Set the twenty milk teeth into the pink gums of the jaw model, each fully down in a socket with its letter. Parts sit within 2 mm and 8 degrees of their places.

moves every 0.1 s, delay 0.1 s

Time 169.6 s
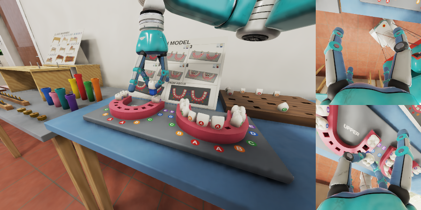C523 R502516329501600500583499444018t500484623i580500620m500515623r419500620e573474335 L448471286500600500587500549126t500573623i573500623m500427623r427500623e399431235 E471523

hold
hold
hold
hold
hold
R500507499
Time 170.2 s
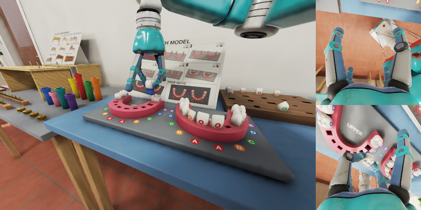C523 R501515329501600500585499447018t500484623i580500620m500515623r419500620e571472335 L448470286500600500587500549126t500573623i573500623m500427623r427500623e399430235 E471523

R500515499499500500500
R501516500
R501514500
R500512499
R500510499
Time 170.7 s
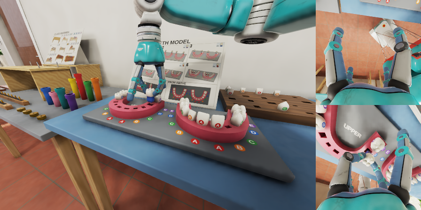C523 R501523329501600499584499447018t500484623i580500620m500515623r419500620e572476335 L448470286500600500587500549126t500573623i573500623m500427623r427500623e399430235 E471523

R501510500
R501509499
R500507499
R500505499
hold
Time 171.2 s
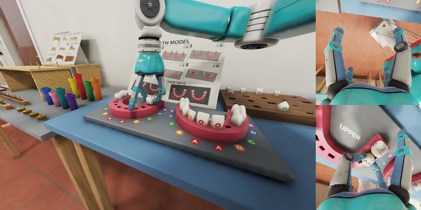C523 R501528329501600499585499447018t500484623i580500620m500515623r419500620e572480335 L448470286500600500587500549126t500573623i573500623m500427623r427500623e399430235 E471523

hold
Rt500508497i499500500m500488494r499500499
R501498499t500503499m500496498r499500500
Rt500499500i501500500m500501500r499500500
Rt500498500i501500500m500502500
R500496499t500497500m500503500r501500501
R500493499t500496500m500504500r501500500
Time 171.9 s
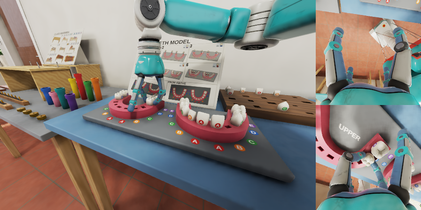C523 R501529329501600499585499447022t500481623i581500620m500517624r418500620e572480335 L448470286500600500587500549126t500573623i573500623m500427623r427500623e399430235 E471523

R500487500t500492500i507500496m500509500r493500495
R502482500t500494500i511500492r493500495
R506481499500505500500i510500493r488500492
R512484499500510500500i507500495r491500493
R522490499500514500500i508500494r492500494
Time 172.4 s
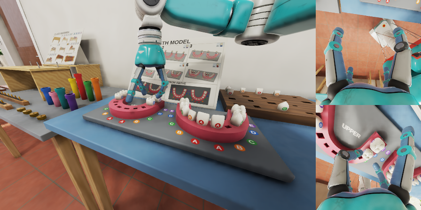C523 R502522329501600499583499444037t500474623i588500615m500525624r412500615e573476335 L448470286500600500587500549126t500573623i573500623m500427623r427500623e399430235 E471523

R531496498500517500500r495500496
R541498499500518500500
R549499499500518499500i502500498r499500499
R553499498500518499500
R554499498500517500500e555484477
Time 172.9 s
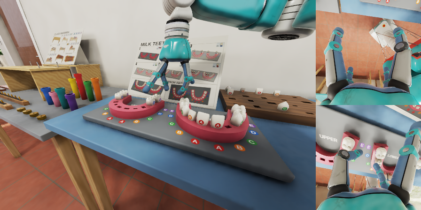C523 R521520329501600500561499421039t500474623i595500609m500526624r404500609e592474332 L448470286501600500587500549126t500573623i573500623m500427623r427500623e399430235 E471523

R554499498500517500500i502500498r498500498
R553499498500518499500r498500498
R553499499500518499500
R553498500500517500500
R553498498500517500500
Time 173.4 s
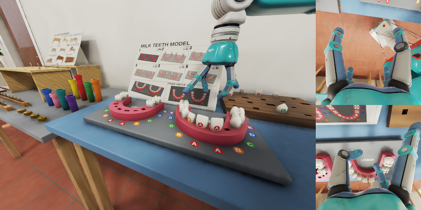C523 R550522328501600500531499405039t500474623i594500610m500526624r405500610e621464316 L448472286500600500587500549126t500573623i573500623m500427623r427500623e399431235 E471523

R553499498500518500500
R553499499501518499500e519463449
R553499499501518499500e512466450
R553501499500517500500
R553505500500517500500
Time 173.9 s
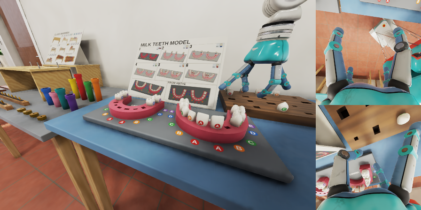C523 R580520328501600500497500400039t500474623i594500610m500526624r406500610e635443289 L448470286500600500587500550126t500573623i573500623m500427623r427500623e399430235 E471523

R547508499500518500500
R539508499500517500500
R528507499500514499500
R517505500500510499500
R508502500500505500500
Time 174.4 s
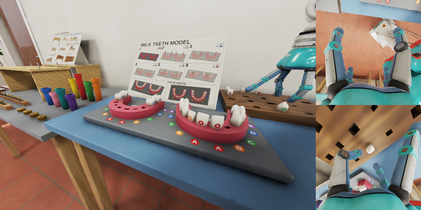C523 R603525328501600500465500406039t500474623i594500610m500526624r406500610e635433275 L448470286500600500587500549126t500573623i573500623m500427623r427500623e399430235 E471523

hold
hold
R500499499
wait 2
R500507499t500505500i502500498m500495500r498500498
R499514499500501500500m500494500
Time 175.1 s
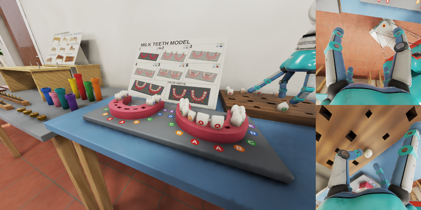C523 R605525327501600499462500407039t500474623i594500610m500526624r406500610e635433275 L448470286500600500587500549126t500573623i573500623m500427623r427500623e399430235 E471523

R499515499t500505500m500494500
R500511500t500506500m500494500
R500507499t500505500m500494500
R500503500t500505500m500494500
Rt500505500m500493500
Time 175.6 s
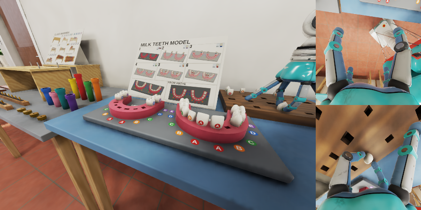C523 R604532327501600499462500408023t500482623i594500610m500519624r406500611e635436279 L448470286500600500587500549126t500573623i573500623m500427623r427500623e399430235 E471523

R501499500t500505500m500493499
R501499499t500506500m500495499
Rt500504498i502500498m500493496r498500498
Rt500507495i499500500m500487493r501500500
R500499499t500510493i496500503m500483490r503500503
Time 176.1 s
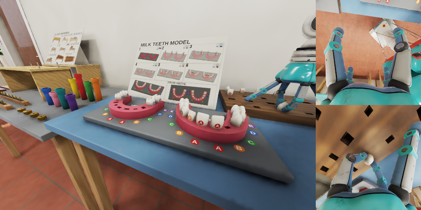C523 R605533327501600500462500408015t500486624i594500610m500515624r406500611e635436279 L448470286500600500587500549126t500573623i573500623m500427623r427500623e399430235 E471523

R500495499i495500504r505500504
R500490500t500511495i496500503r505500504
R500486500i497500502m500484492
R499482499500499500500r504500503
R495479499500496500500
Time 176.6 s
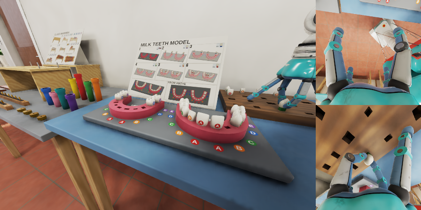C523 R605530327501600499462500408013t500486623i586500617m500513623r412500616e635435277 L448470286500600500587500549126t500573623i573500623m500427623r427500623e399430235 E471523

R489478499500494500500
R480479499500491500500
R472482498500489500500
R462485498500488500500
R454488498499488500500
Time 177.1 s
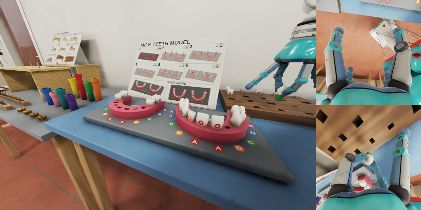C523 R596519327501600500475500403013t500486623i583500619m500513624r415500617e635434275 L448470286500600500587500549126t500573623i573500623m500427623r427500623e399430235 E471523

R450492497499489501500
R450495497500489501500
R450497497500488500500
R450498498500488500500
R451499498500489501500e474538551
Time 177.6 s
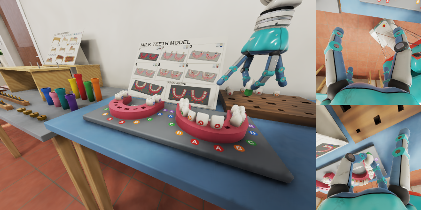C523 R569515326502600499497499400013t500486623i583500619m500513623r415500617e633448297 L448470286500600500587500549126t500573623i573500623m500427623r427500623e399430235 E471523

R451499497500489501500
R450499497500488500500
R450499497500488500500
R451499497500489501500
R451499497500489501500
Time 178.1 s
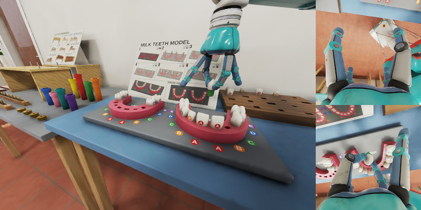C523 R541515325501600500519499402013t500486623i583500619m500513623r415500617e612468323 L448470286500600500587500549126t500573623i573500623m500427623r427500623e399430235 E471523

R450499497500488500500
R450499497500488500500
R451499497500488501500
R452498497500489501500
R457499497500489500500
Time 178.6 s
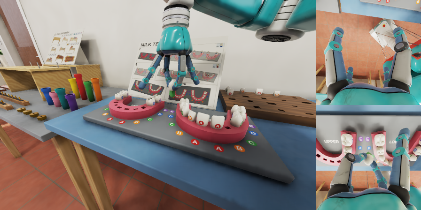C523 R511516323501600499543499410013t500486623i583500619m500513623r415500617e577475335 L448470286500600500587500549126t500573623i573500623m500427623r427500623e399430235 E471523

R464500497500489500500
R475500498500491501500
R486500499500493501500
R494500499
hold
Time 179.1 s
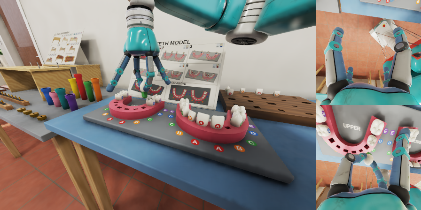C523 R496516322501600499557499418013t500486623i583500619m500513623r415500617e565476335 L448470286500600500587500549126t500573623i573500623m500427623r427500623e399430235 E471523

hold
hold
hold
R500505502501500500500
R500512505
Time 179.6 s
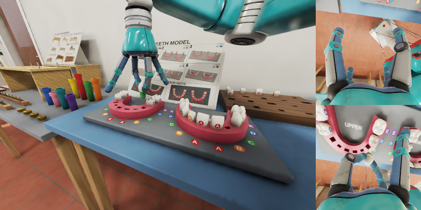C523 R495517323501600499557499418013t500486623i583500619m500513623r415500617e565476335 L448470286500600500587500549126t500573623i573500623m500427623r427500623e399430235 E471523

R500515503
R500515501
R501512499
R501510499501501501500e503503500
R500510499
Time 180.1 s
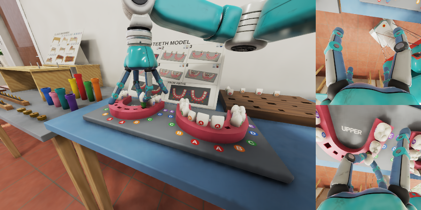C523 R495525324501600500557500418013t500486623i583500619m500513623r415500617e565481335 L448470286500600500587500549126t500573623i573500623m500427623r427500623e399430235 E471523

R500509499500500500500
R500507500
R501504500
hold
hold
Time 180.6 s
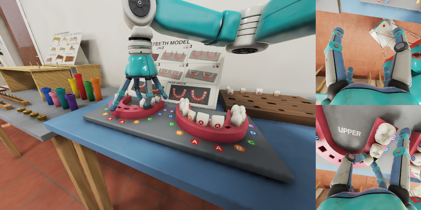C523 R495529324501600500557500418013t500487623i584500618m500514624r415500617e566482335 L448470286500600500587500549126t500573623i573500623m500427623r427500623e399430235 E471523

hold
Rt500506497i501500500m500492496
Rt500501500m500499500
Rt500498500m500501500
R500498499t500497500m500502500
R500496499t500496499i499500501m500503499
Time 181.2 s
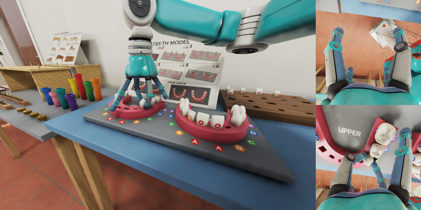C523 R495529324501600500557500418017t500485624i584500618m500515624r415500617e566482335 L448470286500600500587500549126t500573623i573500623m500427623r427500623e399430235 E471523

R500493499t500493499i503500498m500508499r497500498
R501487499t500490500i508500495m500511500r495500496
R502481499t500492500i506500496m500509500
R506481500500502500500i509500493
R512485500500505500500i506500495r491500493
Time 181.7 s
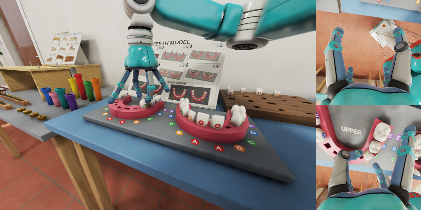C523 R496522324501600500556500417038t500474623i590500614m500526623r413500616e567479335 L448470286500600500587500549126t500573623i573500623m500427623r427500623e399430235 E471523

R521490499500508500500i505500495
R530495500500509500500i503500497r492500494
R541498501500509500500r497500497
R550499501500509500500r498500498
R553499501500509500500i501500499
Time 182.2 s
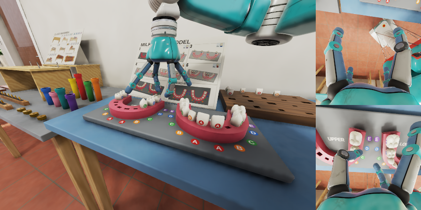C523 R512520325500600500543500410039t500474623i595500609m500526623r406500610e580477335 L448470286501600500587500549126t500573623i573500623m500427623r427500623e399430235 E471523

R553499502500509500500
R553499503500509499500
R553499504500509499500
R552498505500509500500
R552498506500509500500e548470461
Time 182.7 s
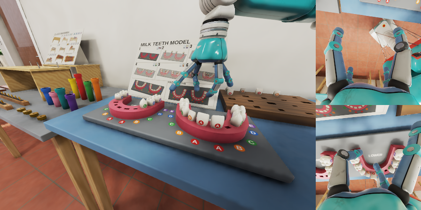C523 R542520327501600501526500404039t500474623i596500608m500526623r404500609e611471324 L448470286501600500587500549126t500573623i573500623m500427623r427500623e399430235 E471523

R552499507500509500500
R552499509500509500500
R551498512500509499500
R551498514500509499500
R550499517500509500500
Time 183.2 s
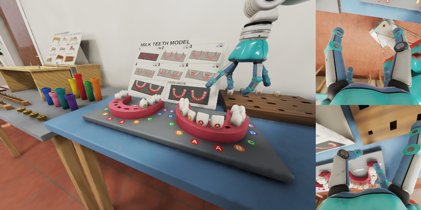C523 R570520332501600500509500400039t500474623i596500608m500526623r404500609e631453301 L448470286500600500587500549126t500573623i573500623m500427623r427500623e399430235 E471523

R549499520500509500500
R547499524500509500500
R543499529500509500500
R537499535500509499500
R530499541500509499500
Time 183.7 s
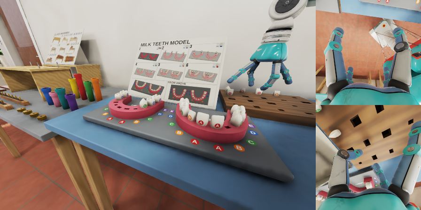C523 R596520346501600500492500400039t500474623i596500608m500526623r404500609e634443289 L448470286500600500587500549126t500573623i573500623m500427623r427500623e399430235 E471523

R518499546500509500500
R506500549501509500500
R495503545501509500500
R487508539500509500500
R484509532500509499500e480523529
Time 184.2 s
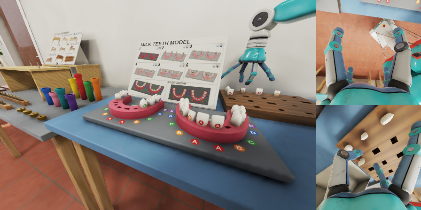C523 R600521371500600499475499403039t500474623i596500608m500526623r404500609e631458304 L448470286500600500587500549126t500573623i573500623m500427623r427500623e399430235 E471523

R484509525501509499500e481517524
R488506518501507500500
R493505510500505500500
R496502505
R498500501501501500500
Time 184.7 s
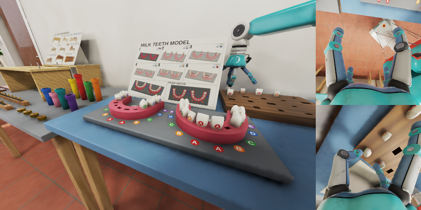C523 R594527382501600499462499407039t500474623i596500608m500526623r404500609e622468316 L448471286500600500587500549126t500573623i573500623m500427623r427500623e399431235 E471523

hold
hold
hold
R502505500t500504500m500495500
R504511500m500494500
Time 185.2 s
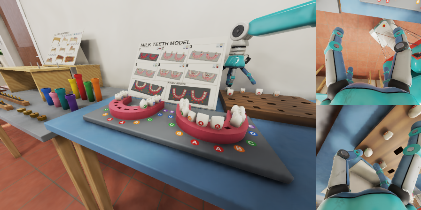C523 R594527382501600500462500408039t500474623i596500608m500526623r404500609e621468316 L448471286500600500587500549126t500573623i573500623m500427623r427500623e399431235 E471523

R503512500t500504500
R501510500t500504500m500494499
R500507499t500504500m500494499
R500503499t500504500m500495500
Rt500504500m500495500
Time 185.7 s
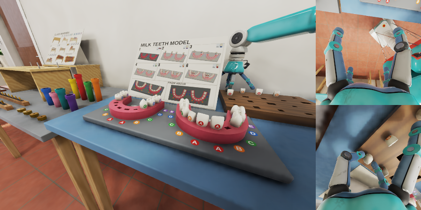C523 R594533382501600500462500408024t500480623i596500608m500518623r404500609e621471316 L448471286500600500587500549126t500573623i573500623m500427623r427500623e399431235 E471523

Rt500504500m500496500
R500499499t500504500m500495500
Rt500505500m500495500
Rt500501499m500498499
Rt500504498i499500501m500493496r501500501
R501495500t500508495i497500503m500488492r505500504
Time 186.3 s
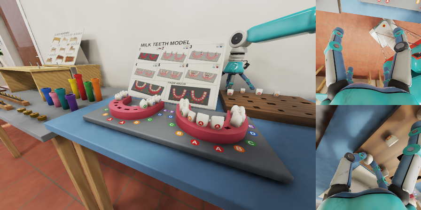C523 R594533382501600500462500408015t500485624i596500608m500514624r404500609e621471316 L448471286500600500587500549126t500573623i573500623m500427623r427500623e399431235 E471523

R501491500t500510495i495500504m500486492
R500485499i495500504r505500504
R500482498500501500500t500510495i495500504r505500504
R502479494500503500500i495500504r505500504
R505478488500504500500i494500504r506500504
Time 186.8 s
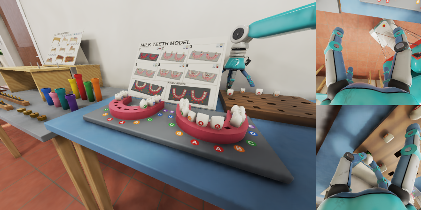C523 R594528382501600500461500408013t500485623i591500613m500512622r410500613e622469316 L448471286500600500587500549126t500573623i573500623m500427623r427500623e399431235 E471523

R507479480500506500500i494500504r506500504
R508481474500508500500i494500504r506500504
R507484467500508500500i494500503r506500503
R507488461500508500500i494500503
R504492454500508500500i494500503
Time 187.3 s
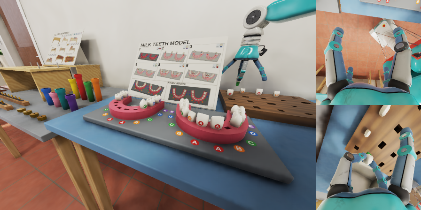C523 R598518371501600500450501413013t500485623i583500618m500512622r418500619e629459306 L448471286500600500587500549126t500573623i573500623m500427623r427500623e399431235 E471523

R500495448499507501500i495500503r504500502
R494497446499507501500
R486498448500508500500e503474468
R477498452500508500500
R469499457499508501500
